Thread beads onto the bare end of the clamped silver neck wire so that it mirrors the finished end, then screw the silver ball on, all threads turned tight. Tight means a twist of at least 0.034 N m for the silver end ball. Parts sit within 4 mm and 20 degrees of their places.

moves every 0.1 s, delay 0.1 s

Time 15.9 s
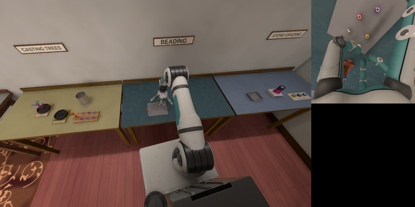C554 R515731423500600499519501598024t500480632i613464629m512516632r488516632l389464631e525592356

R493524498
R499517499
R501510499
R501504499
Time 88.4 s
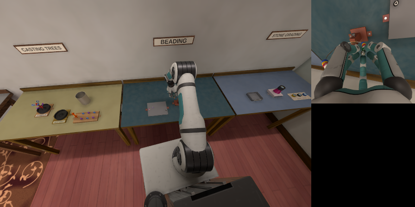C554 R546714430529596504444514582020t500482646i518494646m511515647r489515647l483495646e533583354

R500499499485451498500
R501499499485450498500
R501499499485450498500
R501499499485450498500
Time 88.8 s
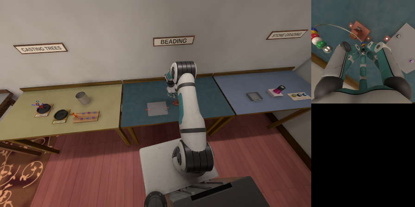C554 R546714430529596504406528518020t500482646i518494646m511515647r489515647l483495646e533583354

R500499499485450498500
R500499499485450498500
R500499499485450499500
R501499499485451499500
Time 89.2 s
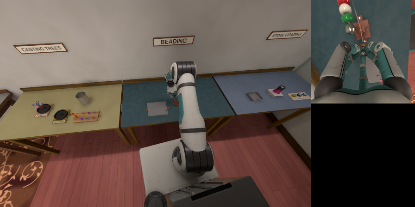C554 R546714430529596504422526443020t500482646i518494646m511515647r489515647l483495646e532583354

R501499499485451498500
R501500499485450498500
R500499499486451498500
R500499499488459499500
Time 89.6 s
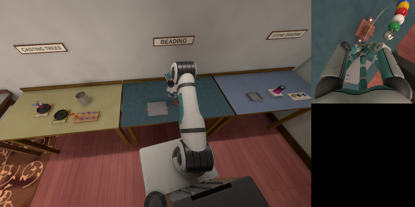C554 R546714430529596503483509402020t500482646i518494646m511515647r489515647l483495646e533584354

R500499499491468499500
R501499499495482499500
R501499499498494500500
hold
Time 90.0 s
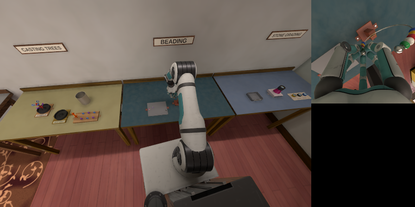C554 R546714430529596504522497402020t500482646i518494646m511515647r489515647l483495646e532583353

hold
Rt500501500i499500500m499498499r501498499l501500500
Rt500505500i495501500m497495499r503495499l504501500
Rm497495500r503496500
Rt500505500i495502500m497496500r503496500l504501500
